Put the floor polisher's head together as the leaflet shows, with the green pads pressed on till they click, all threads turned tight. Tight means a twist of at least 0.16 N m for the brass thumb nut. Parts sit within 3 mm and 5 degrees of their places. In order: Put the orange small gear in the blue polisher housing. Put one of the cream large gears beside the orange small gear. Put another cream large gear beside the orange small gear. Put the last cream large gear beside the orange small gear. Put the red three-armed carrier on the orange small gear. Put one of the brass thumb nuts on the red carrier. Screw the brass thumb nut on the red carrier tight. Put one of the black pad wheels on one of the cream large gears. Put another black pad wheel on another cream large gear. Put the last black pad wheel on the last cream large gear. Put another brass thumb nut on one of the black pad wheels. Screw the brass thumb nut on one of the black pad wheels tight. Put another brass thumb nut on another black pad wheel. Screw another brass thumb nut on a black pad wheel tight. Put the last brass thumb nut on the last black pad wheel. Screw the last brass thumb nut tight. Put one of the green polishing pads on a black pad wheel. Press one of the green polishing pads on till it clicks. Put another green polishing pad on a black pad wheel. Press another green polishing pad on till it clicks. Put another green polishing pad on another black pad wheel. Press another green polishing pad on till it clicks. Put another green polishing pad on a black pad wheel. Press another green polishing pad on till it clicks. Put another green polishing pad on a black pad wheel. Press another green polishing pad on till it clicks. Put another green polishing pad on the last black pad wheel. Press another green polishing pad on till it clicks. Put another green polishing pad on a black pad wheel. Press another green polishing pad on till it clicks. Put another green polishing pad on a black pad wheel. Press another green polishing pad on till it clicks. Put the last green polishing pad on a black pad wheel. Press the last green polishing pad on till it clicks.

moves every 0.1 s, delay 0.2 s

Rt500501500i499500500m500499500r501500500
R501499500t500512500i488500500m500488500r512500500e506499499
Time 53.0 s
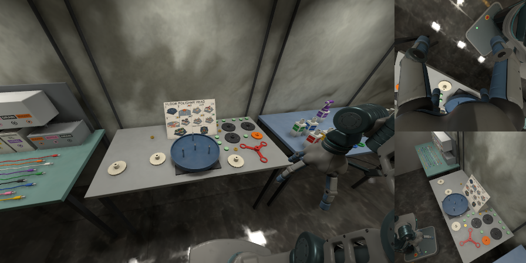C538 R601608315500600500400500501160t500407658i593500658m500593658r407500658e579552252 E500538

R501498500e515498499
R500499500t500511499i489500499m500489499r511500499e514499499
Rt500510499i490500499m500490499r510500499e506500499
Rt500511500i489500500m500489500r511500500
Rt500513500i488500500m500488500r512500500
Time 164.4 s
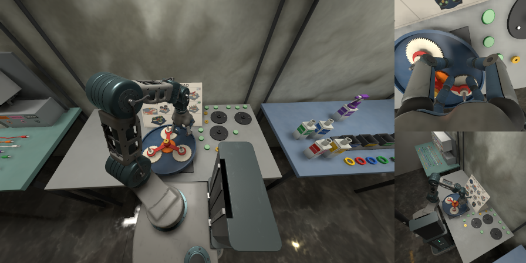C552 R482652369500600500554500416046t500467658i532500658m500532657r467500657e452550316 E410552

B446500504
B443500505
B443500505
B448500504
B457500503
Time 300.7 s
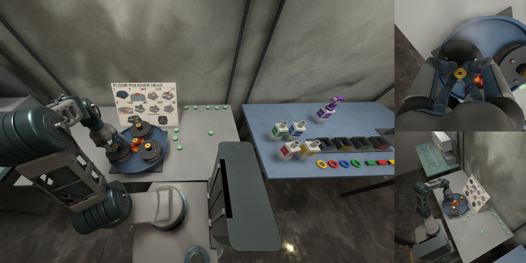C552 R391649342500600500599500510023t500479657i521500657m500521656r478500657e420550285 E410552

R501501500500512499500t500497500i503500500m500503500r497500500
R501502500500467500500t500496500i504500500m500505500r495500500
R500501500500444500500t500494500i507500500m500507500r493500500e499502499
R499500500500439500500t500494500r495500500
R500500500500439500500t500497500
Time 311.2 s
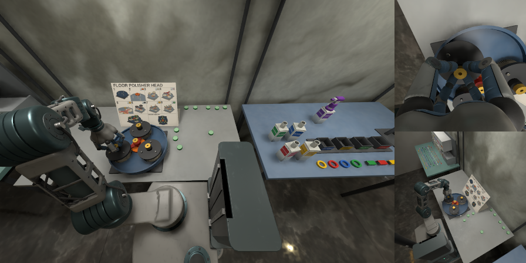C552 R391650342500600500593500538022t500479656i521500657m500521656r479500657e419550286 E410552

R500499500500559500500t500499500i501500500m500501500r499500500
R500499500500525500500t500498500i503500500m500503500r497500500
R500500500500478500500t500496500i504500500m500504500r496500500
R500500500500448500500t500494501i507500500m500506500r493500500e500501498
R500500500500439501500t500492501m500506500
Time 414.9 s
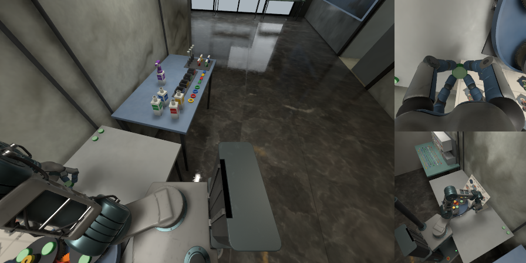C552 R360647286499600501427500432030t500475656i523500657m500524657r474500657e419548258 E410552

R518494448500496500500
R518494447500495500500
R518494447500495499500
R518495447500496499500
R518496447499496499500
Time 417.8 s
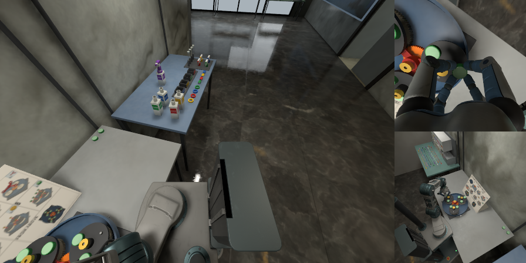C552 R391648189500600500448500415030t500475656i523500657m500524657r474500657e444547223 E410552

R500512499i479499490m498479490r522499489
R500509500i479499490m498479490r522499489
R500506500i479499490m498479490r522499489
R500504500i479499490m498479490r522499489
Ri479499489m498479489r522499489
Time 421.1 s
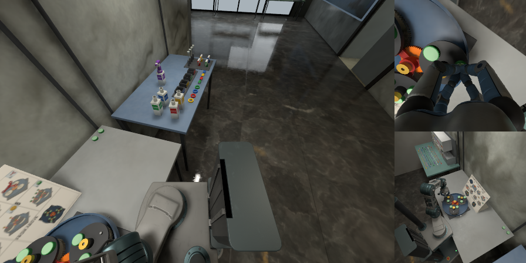C552 R391651189500600500448500415003t500489656i512500656m500511656r488500656e442548222 E410552

R500515500t500507497i488500494m500488494r511500494
R500516500t500511494i482500489m500481489r518500490
Ri481500488r518500489
Rt500511494m500481489
hold
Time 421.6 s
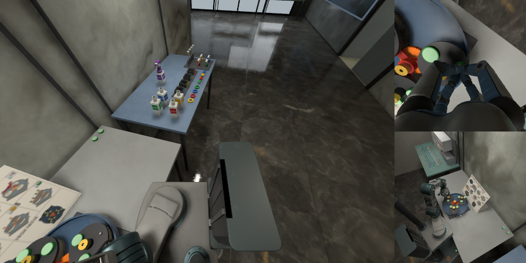C552 R390652189499600500448500415000t500490655i510500655m500510655r490500655e441548221 E410552

hold
R500505500
R500494501i483500489m500482489
R498482507t500502498i492500494m500492494r507500495
R496472515499501500500t500487501i510500500m500511500r490500500
R490476530499503500500t500478502i523500502m500523502r477500502e511496515
R485485542500503500500t500478503i523500503m500523503r477500503
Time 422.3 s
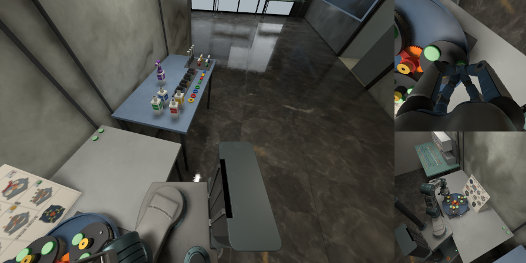C552 R390647191500600500448500415002t500489655i511500655m500510655r489500655e445546226 E410552

R483492550501503500500
R482497554501504500500r493500501
R482501555500504500500m500503500
R483503554500504500500
R483504554500503500500
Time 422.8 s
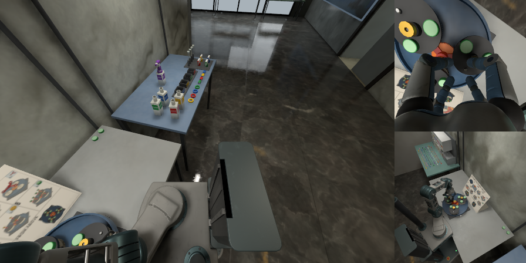C552 R383641215499600500443499418049t500466658i534500658m500534658r466500657e445546234 E410552

R482505553501503500500
R482506554501504500500
R482507554501504500500
R483508554500504500500
R483508553500504500500e474502516
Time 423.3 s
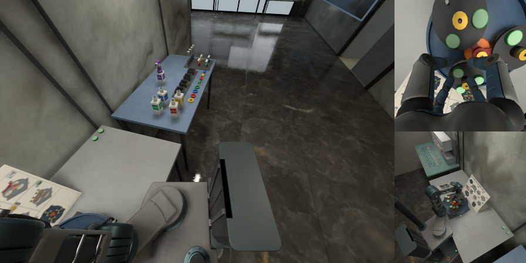C552 R373644244500600500437499422050t500466658i535500658m500534658r466500657e437546242 E410552

R482508553501503500500
R482508552501503500500
R481509553500504500500
R482509554500504501500
R482508553501503501500
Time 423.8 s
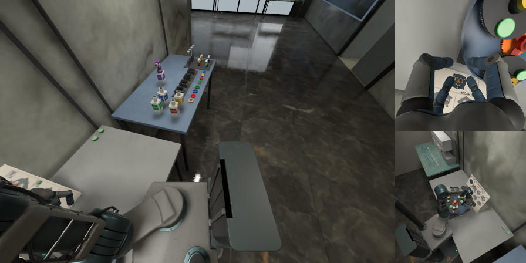C552 R364648273500600500433500426050t500466658i535500658m500534658r466500657e421547254 E410552

R482508553501503501500
R482508553501504500500
R482508553500504500500
R482508553500504501500
R482509553501504501500
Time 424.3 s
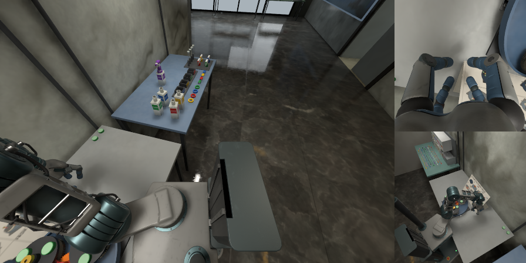C552 R355652301500600500428500431050t500466658i535500658m500534658r466500657e407552273 E410552

R482509553501503501500
R482509553500503501500
R482509553500504500500
R482510553500504500500
R482510552501503501500
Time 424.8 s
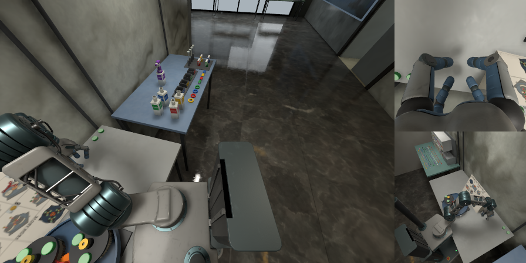C552 R345657330500600499424500435050t500466658i535500658m500534658r466500657e396561294 E410552

R482510553501503501500
R482511553501504501500
R482512552500504501500
R483513549500503501500
R485513545501503501500
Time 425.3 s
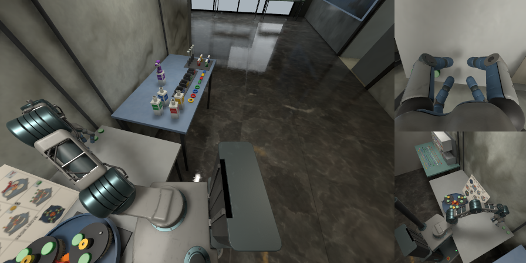C552 R336663358501600500419500441050t500466658i535500658m500534658r466500657e387578316 E410552

R488513533
R492511521501502501500
R495506510
hold
hold
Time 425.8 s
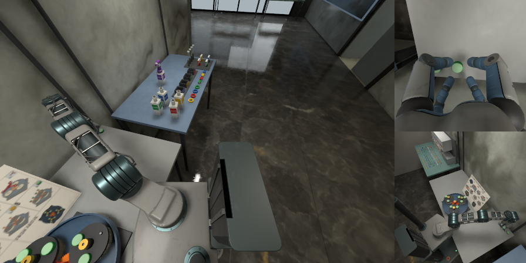C552 R330669376500600500417500444050t500466658i535500658m500534658r466500657e385597330 E410552

hold
hold
hold
R496508502501500502500
R492516504502500503500
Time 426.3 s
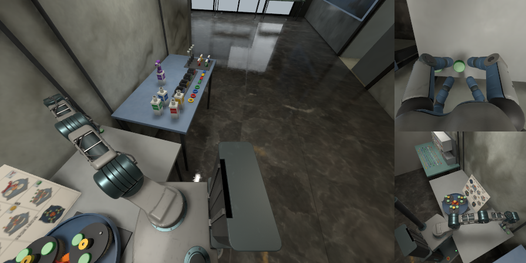C552 R330669376500600500417500444050t500466658i535500658m500534658r466500657e385597330 E410552

R493520503
R497519501
R499515500
R500510500
R500505501
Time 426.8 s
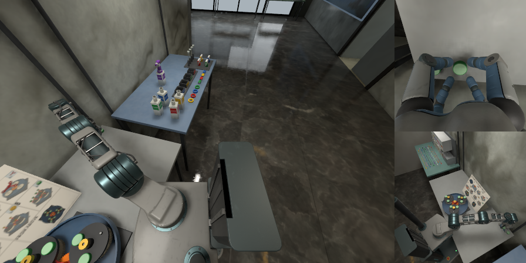C552 R327678377497600502417499444050t500466658i535500658m500534658r466500657e384602331 E410552

hold
hold
Rt500506500i495500500m500495500r505500500
hold
Rt500506500i495500500m500495500r505500500
Rt500502499i498500499m500498499r502500499
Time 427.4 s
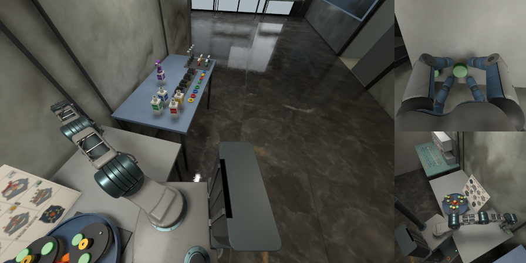C552 R327679378497600502417499444045t500469658i533500658m500533658r468500657e384603331 E410552

R500500499t500505498i493500498m500493498r507500498
R503501497499500499500t500508497i488500496m500488496r511500496
R506501495498500497500t500508497i488500496m500488496r511500496
R506501496t500503499i495500498m500494498r505500498
Rt500497500i502500500m500501500r498500500
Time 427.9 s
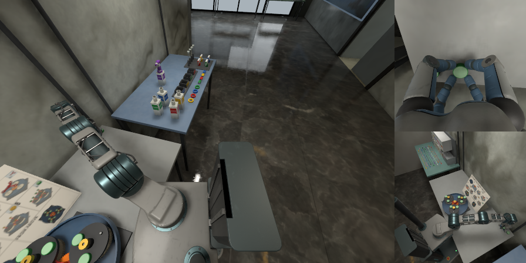C552 R328680377498600501417499445031t500475656i525500656m500526656r475500656e384603331 E410552

R501500499t500493501i506500501m500506501r494500501
Rt500493501i507500501m500507501r493500501
hold
Ri503500501
Rm500501500
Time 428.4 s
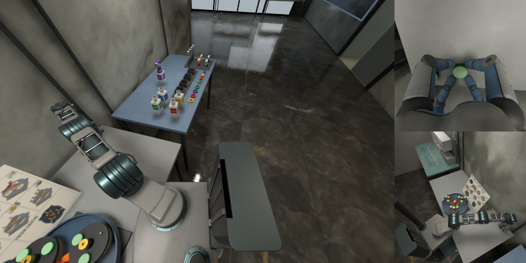C552 R329680376500600500417500444043t500469657i531500657m500531657r469500657e384602330 E410552

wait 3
R501500500t500504500i495500500m500496500r504500500
hold
Rt500505500i495500500m500496500
Rt500505500i495500500m500496500r504500500
Rt500505500i495500500m500496500r504500500
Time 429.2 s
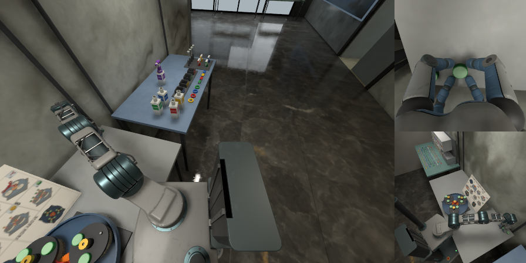C552 R330680376500600500417500444039t500471657i528500657m500529657r470500657e384601330 E410552

Rt500505500i495500500m500496500r504500500
Rt500501500i499500500m500499500r499500500
Rt500505497i491500496m500491496r508500497
Rt500511494i483500491m500483491r517500492
Rt500515493i477500488m500477489r523500489
hold
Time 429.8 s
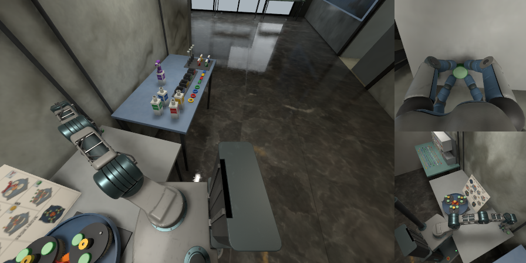C552 R330680376500600500417500444031t500476657i524500657m500526657r474500657e384602330 E410552

R500500500t500513494i479500489r521500490
hold
hold
R500490499
R501480496e499488494
R505472486
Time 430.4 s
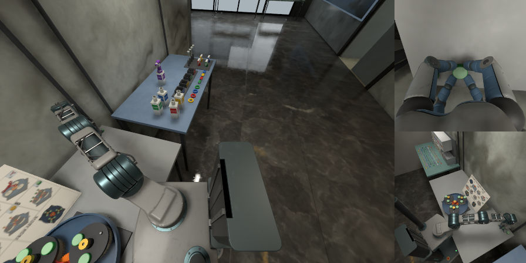C552 R330678376500600500417500444029t500477656i523500657m500525657r475500657e384601330 E410552

R509470473
R513472461
R517477455
R520481453499501499500
R522483454
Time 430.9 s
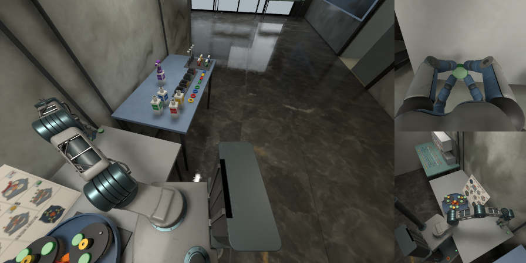C552 R335665361499600501417499444029t500477656i523500657m500525657r475500657e387579315 E410552

R524484455500501499500
R526484455500501499500
R527485454
R526488454499501499500
R522490452
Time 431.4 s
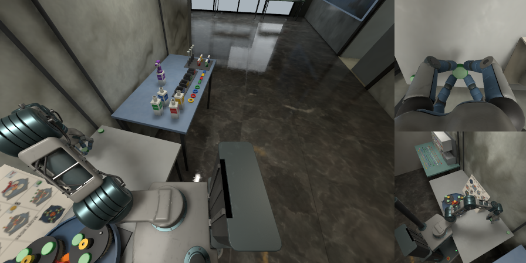C552 R347656336499600501416499446029t500477656i523500657m500525657r475500657e398560294 E410552

R519492450499501499500
R518493449e520487460
R516494448500501499500
R514495447
R513495448
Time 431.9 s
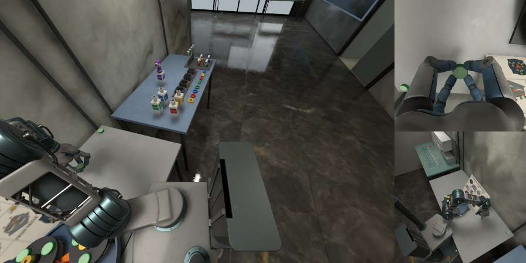C552 R358652310499600500415499447029t500477656i523500657m500525657r475500657e409551273 E410552

R512495449499501499500
R512495447
R512496447
R511497447
R510497447500501500500
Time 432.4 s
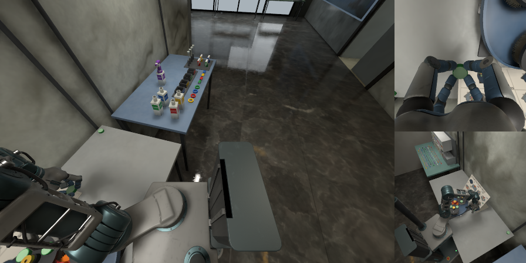C552 R364649281500600500414500448029t500477656i523500657m500525657r475500657e421547255 E410552

R510496447
R511496447
R510497448
R510497448499501499500
R510497447
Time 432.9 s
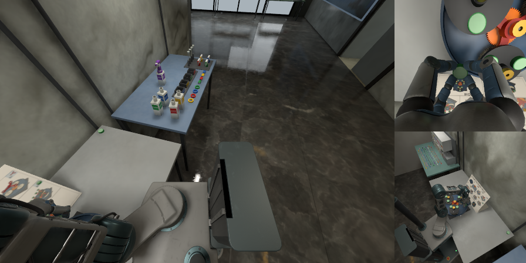C552 R369648253499600501414500449029t500477656i523500657m500525657r475500657e431546243 E410552

R509498447
R509498447
R509498447500501500500e508502481
R509499448e506502480
R509501450
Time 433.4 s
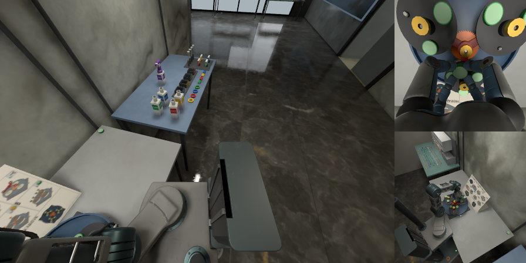C552 R375646224500600501413500451029t500477656i523500657m500525657r475500657e437546234 E410552

R508502455
R505503467499501500500
R504504478
R501503489
hold
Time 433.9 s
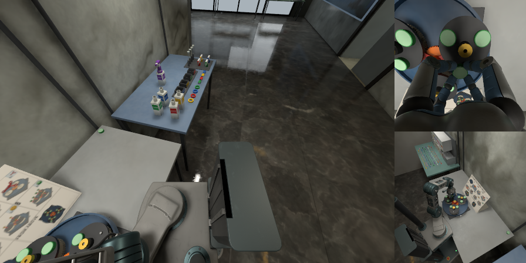C552 R378648204500600501412500452029t500477656i523500657m500525657r475500657e437548226 E410552

hold
hold
hold
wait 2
R501506501
R501512501
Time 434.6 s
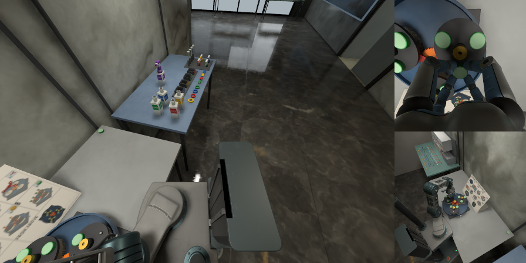C552 R378648203500600500412500452029t500477656i523500657m500525657r475500657e436548226 E410552

R501513501
R500510501
R500506500
R500504500
hold
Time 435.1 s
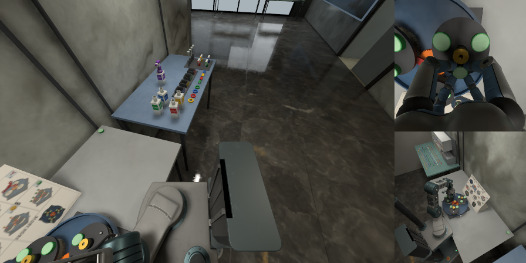C552 R378653203500600500412500452029t500477656i523500657m500525657r475500657e434549225 E410552

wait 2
R500500500t500506497i489500495m500489495r511500495
R500501500t500499500i499500500m500499500r501500500
Rt500498500i502500500m500502500r498500500
Rt500496500i504500500m500504500r496500500
R500496500t500494500i507500500m500506500r494500500
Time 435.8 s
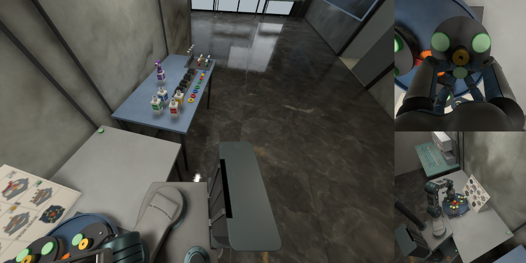C552 R378654203500600500412500452033t500475657i525500657m500527657r473500657e434549225 E410552

R500492500t500501500i497500499m500497499r502500499
R499490501t500508498i486500496m500487496r513500496
R499490501t500503501i497500501m500497501r503500501
R499493500t500499501i501500501m500501501r498500501
Rt500504499i495500498m500495498r505500498
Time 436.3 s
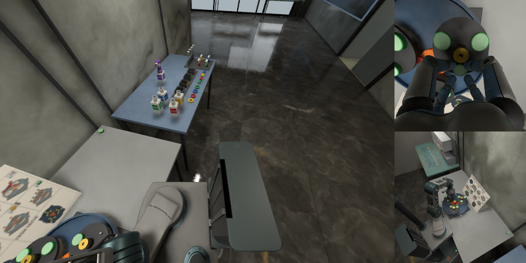C552 R378650203500600500412500452026t500477656i520500655m500522655r478500655e435548226 E410552

Rt500500501i503500501m500501501r499500501
Rt500504501i496500501m500496501r503500501
Rt500509501i492500502m500492502r507500502
Rt500511500m500490501r510500501
Rt500506500i495500500m500495500r509500500
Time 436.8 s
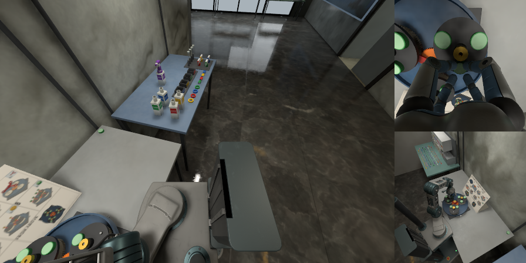C552 R378650203500600500412500452022t500480658i519500658m500520657r478500657e436548226 E410552

Rt500503500i497500500m500496500
Rt500503499i495500498m500496498r503500498
R500501500t500506497i491500496m500491496r507500496
R500504500t500501500i500500499m500499500r501500500
R500507500t500499500i501500500
R500509500
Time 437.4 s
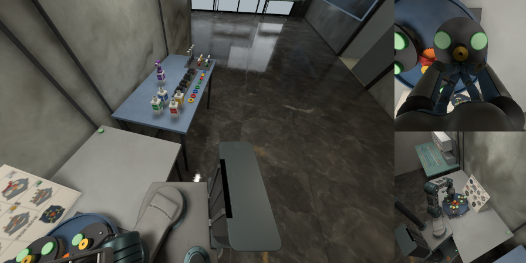C552 R378650203500600500412500452004t500489657i511500657m500512657r488500656e435548226 E410552

R501511500
R501514501t500499501i500500501
R501517501t500501500i498500499m500497499r503500499
R501517500t500504498i493500496m500492496r508500496
Rt500507496i488500493m500486492r513500493
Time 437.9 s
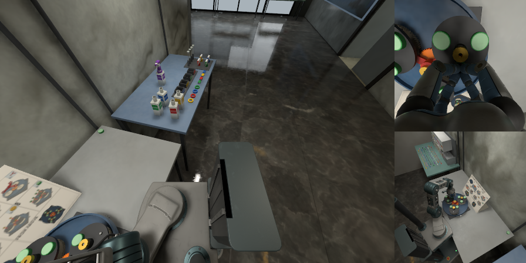C552 R377652203499600499412499452005t500488656i512500657m500512657r487500657e434548225 E410552

Rt500509496i486500493m500484492r515500492
R501516500t500511494i482500490m500481489r518500489
R501514500t500511494i481500489m500480488r519500489
R501506500t500511494
R501495501i482500490m500481489
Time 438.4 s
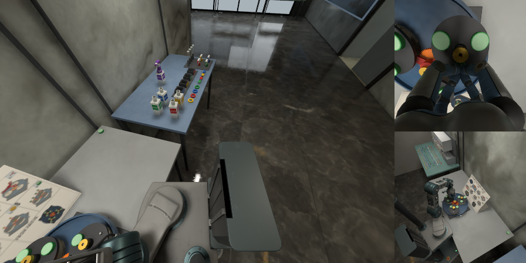C552 R377652203499600499412499452001t500490655i510500655m500510655r490500655e434548225 E410552

R500484506t500502498i492500494m500491494r508500494
R497476514t500487501i510500500m500510500r490500500
R494479528500501501500t500478502i523500502m500523501r477500502
R490487541500502500500t500478503i523500503m500523502r477500503
R489493549500502500500r483500502
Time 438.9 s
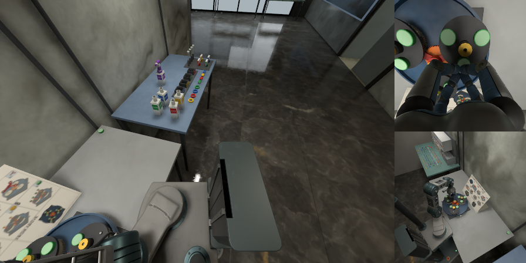C552 R377644209499600500412499452020t500479656i518500655m500518656r482500655e438547230 E410552

R488498553500502500500
R489501553500502500500e493500512
R488503553500503500500
R488504552
R488505553501502500500
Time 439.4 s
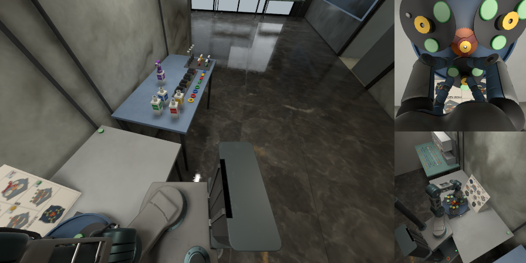C552 R371643237499600499410499456050t500465658i534500658m500534657r466500657e436546238 E410552

R488506554501502500500
R488506553501502500500
R488507553500502500500
R488507553500503500500
R489507553
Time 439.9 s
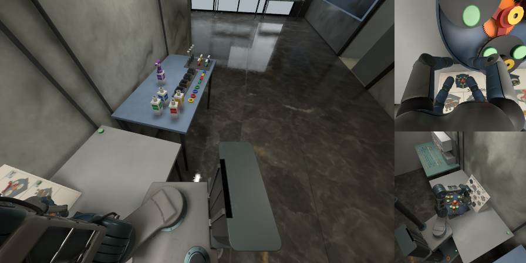C552 R365646265500600499409499459050t500465658i534500658m500534657r465500657e426547248 E410552

R489507553501502500500
R489508553501503500500
R488508553
R488508552500502501500
R488508552500502501500
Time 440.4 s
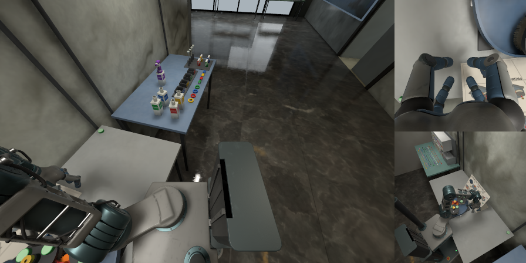C552 R359650294500600500407500463050t500465658i534500658m500534657r465500657e414549264 E410552

R488508552501502500500
R488508553501502500500e480514533
R488508553500503501500e482516534
R489508553500503501500
R489508553
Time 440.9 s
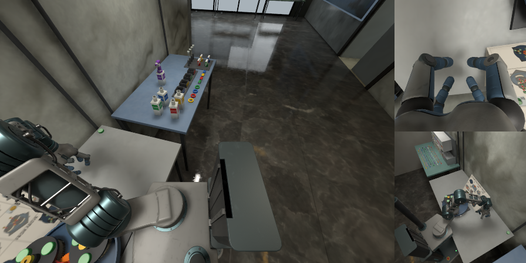C552 R353654322500600499406500467050t500465658i534500658m500534657r465500657e403556283 E410552

R488509552501502500500
R488509552
R488509552501502501500
R489509553501503501500
R489510552500503501500
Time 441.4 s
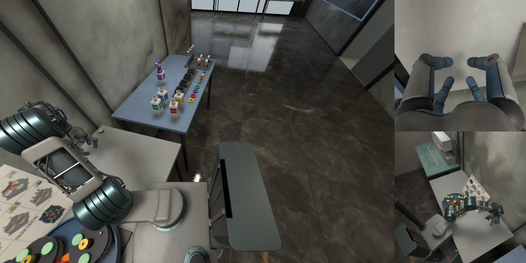C552 R347659350500600500405500470050t500465658i534500658m500534657r465500657e395567304 E410552

R488511552500502501500
R489512552501502501500
R489512548501502501500
R490513543500502501500
R492513532
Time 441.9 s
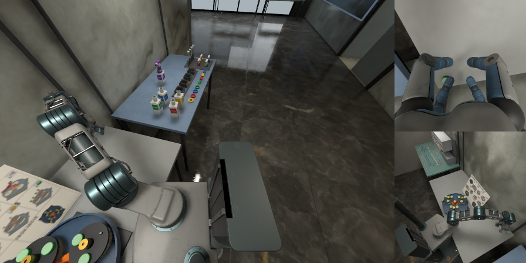C552 R341665377500600500403500474050t500465658i534500658m500534657r465500657e390585327 E410552

R495511521501501501500
R497506509
R498502502
hold
R499499500500500500500
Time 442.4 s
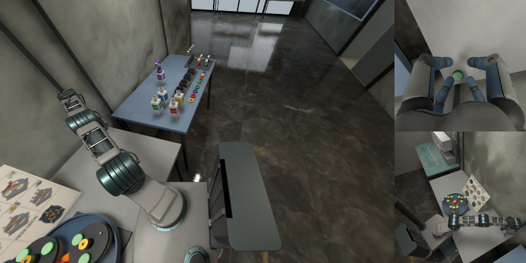C552 R339669387500600500403500476050t500465658i534500658m500534657r465500657e390598336 E410552

hold
R500500501
R501500500
hold
hold
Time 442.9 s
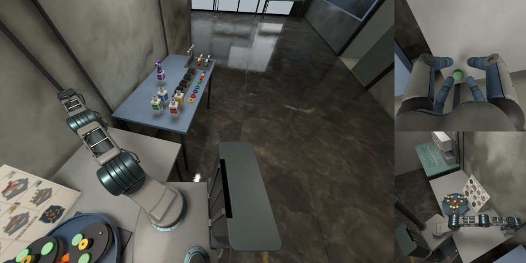C552 R339669387500600500403500476050t500465658i534500658m500534657r465500657e390598336 E410552

R494503505502500503500
R488507510504500505500
R483509515506500508500
R481509517507500510500
R487512511505500507500
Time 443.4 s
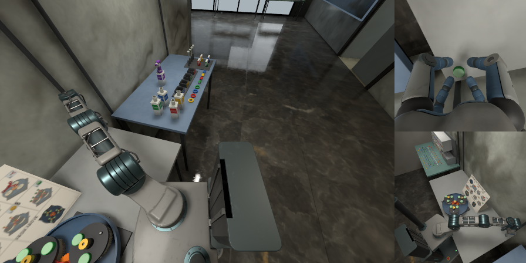C552 R334672391493600505403495476050t500465658i534500658m500534657r465500657e390601337 E410552

R494516504
R499515501501500501500
R500511501
R500505500
R500502500
